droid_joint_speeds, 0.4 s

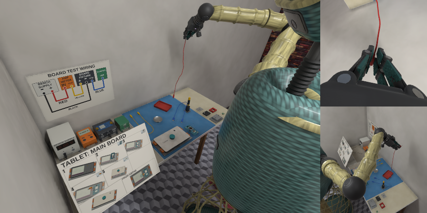R joints 49 128 146 125 78 74 -94, 439 -724 590, 43 -59 -68, 89 41 20, 11. Torso joints 759. Base. Camera 327 486 853, 18 -79 -59, -97 -25 4

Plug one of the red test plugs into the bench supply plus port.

[0.24, -0.19, 0.01, 0.00, -0.12, 0.25, -0.21, 1.00, 0.000, 0.000, 0.000, 0.000]
